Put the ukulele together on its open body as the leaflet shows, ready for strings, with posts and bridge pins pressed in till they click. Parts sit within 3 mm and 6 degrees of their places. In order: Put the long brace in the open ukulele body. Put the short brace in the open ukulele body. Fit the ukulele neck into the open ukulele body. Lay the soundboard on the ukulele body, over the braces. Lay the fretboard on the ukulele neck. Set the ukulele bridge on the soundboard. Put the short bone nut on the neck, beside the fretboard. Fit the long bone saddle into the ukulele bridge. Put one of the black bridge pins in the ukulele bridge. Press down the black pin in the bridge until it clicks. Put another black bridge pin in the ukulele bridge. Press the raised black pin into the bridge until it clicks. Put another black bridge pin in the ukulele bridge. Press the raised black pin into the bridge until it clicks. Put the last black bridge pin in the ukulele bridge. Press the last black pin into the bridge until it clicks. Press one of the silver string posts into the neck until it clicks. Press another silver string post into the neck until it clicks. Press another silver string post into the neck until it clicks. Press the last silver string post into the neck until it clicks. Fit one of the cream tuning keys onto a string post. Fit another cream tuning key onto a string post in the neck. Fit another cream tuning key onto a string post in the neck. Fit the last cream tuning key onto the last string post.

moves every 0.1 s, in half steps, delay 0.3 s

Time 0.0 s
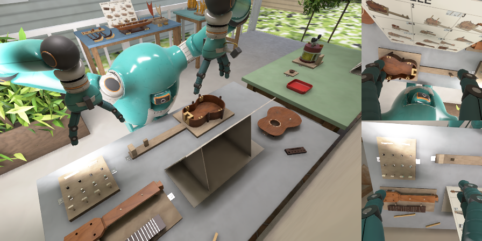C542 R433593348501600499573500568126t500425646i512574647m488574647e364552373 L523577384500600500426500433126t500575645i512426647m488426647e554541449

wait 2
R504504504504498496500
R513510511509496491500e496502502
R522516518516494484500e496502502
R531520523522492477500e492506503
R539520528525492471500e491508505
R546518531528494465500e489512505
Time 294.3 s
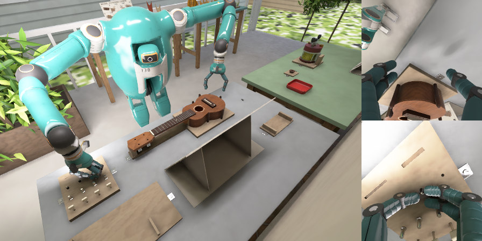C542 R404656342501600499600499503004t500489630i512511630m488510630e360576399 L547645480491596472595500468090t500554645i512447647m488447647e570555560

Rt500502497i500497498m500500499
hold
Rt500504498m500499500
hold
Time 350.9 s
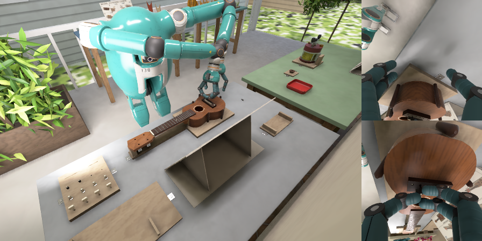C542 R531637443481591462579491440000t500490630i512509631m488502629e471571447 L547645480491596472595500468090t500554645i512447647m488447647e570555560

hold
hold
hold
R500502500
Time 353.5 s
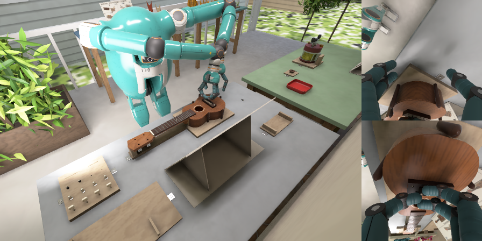C542 R531639443481591462579492440000t500491629i512509631m488499628e471572448 L547646480491596472595500468090t500554645i512447647m488447647e570555560

hold
R500510502
hold
hold
hold
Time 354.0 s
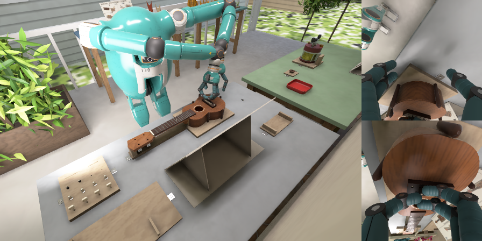C542 R531639443481591462579492440000t500491629i512509631m488499628e471572448 L547645480491596472595500468090t500554645i512447647m488447647e570555560

R498508502
hold
hold
R498508504
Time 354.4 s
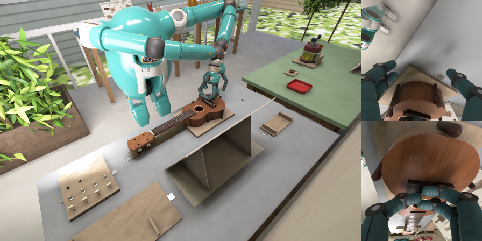C542 R531639442481590462579492440000t500492629i512509631m488499628e471572449 L547645480491596472595500468090t500554645i512447647m488447647e570555560

hold
hold
hold
hold
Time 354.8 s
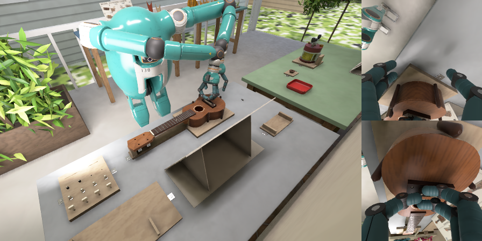C542 R531639443481591462579492440000t500492629i512509631m488499628e471572448 L547646480491596472595500468090t500554645i512447647m488447647e570555560

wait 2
R498502502t500510494i500487492m500496497
Rt500507496i500491495m500498498
R500500500t500502499i500497499m500499500
Rt500499500i500501500m500501500
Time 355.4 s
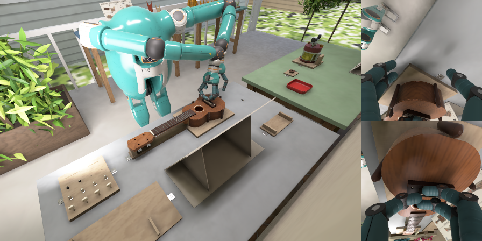C542 R531639443481590462579492440000t500492629i512509631m488499628e471572448 L547645480491596472595500468090t500554645i512447647m488447647e570555560

Rt500498500i500502500m500502500
Rt500497500i500504500m500503500
Rt500496500i500505500m500504500
Rt500492500i500506500m500512501
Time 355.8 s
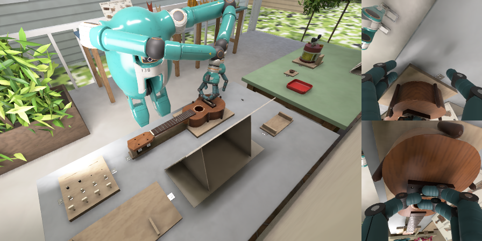C542 R531639443481591462579492440000t500491630i512509631m488500629e471572448 L547645480491596472595500468090t500554645i512447647m488447647e570555560

Rt500494500i500503500
Rm500509502
hold
Rt500501500
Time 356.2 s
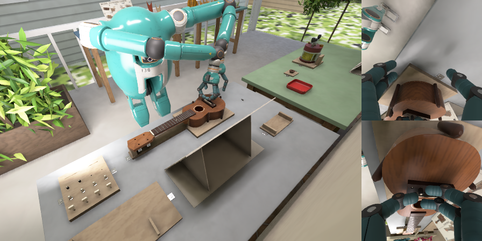C542 R531639443481591462580492440009t500485629i512515631m488508629e471572448 L547645480491596472595500468090t500554645i512447647m488447647e570555560

Rt500502500
Rm500501500
hold
hold
R500490500e500486498
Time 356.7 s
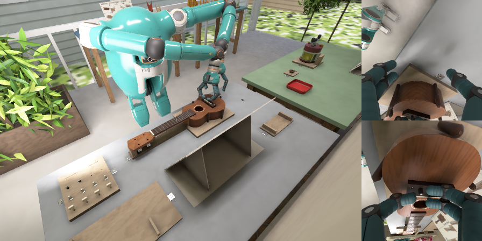C542 R531639443481591462580492440014t500483629i512515631m488514631e471572448 L547645480491596472595500468090t500554645i512447647m488447647e570555560

R500482502502500498500
R500486500509500493500
R500496500521502490500
R500498498529502487500
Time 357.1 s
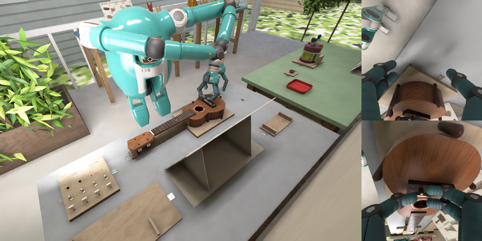C542 R531639443481591462580492440013t500484629i512515631m488514631e471571448 L547645480491596472595500468090t500554645i512447647m488447647e570555560

R500498498530502484500
R500498498530502484500
R500500500530502484500
R500500500525502487500
